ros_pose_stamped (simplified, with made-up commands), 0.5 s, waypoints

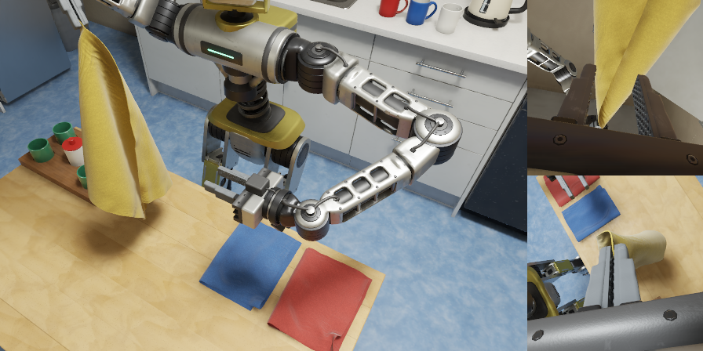R 397 -79 1375, 18 54 -82, 94 -33 -2, 2. L 378 168 1101, 0 -100 -3, 100 0 0, 36. Base. Camera 807 524 1691, -60 -35 -72, -51 86 1
right_pose: {position: {x: 0.3974, y: -0.0794, z: 1.3748}, orientation: {x: -0.781, y: -0.549, z: -0.238, w: 0.178}}
right_gripper: {position: 0.0018}
left_pose: {position: {x: 0.3782, y: 0.1681, z: 1.1008}, orientation: {x: 0.508, y: 0.509, z: -0.491, w: 0.492}}
left_gripper: {position: 0.0365}
base: {forward: 0.0000, left: 0.0000, turn_left: 0.000}

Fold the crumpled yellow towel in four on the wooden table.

right_pose: {position: {x: 0.3973, y: -0.0772, z: 1.3758}, orientation: {x: -0.876, y: -0.421, z: -0.213, w: 0.103}}
right_gripper: {position: 0.0004}
left_pose: {position: {x: 0.3780, y: 0.1681, z: 1.1010}, orientation: {x: 0.508, y: 0.509, z: -0.491, w: 0.492}}
base: {forward: -0.0001, left: 0.0000, turn_left: 0.000}
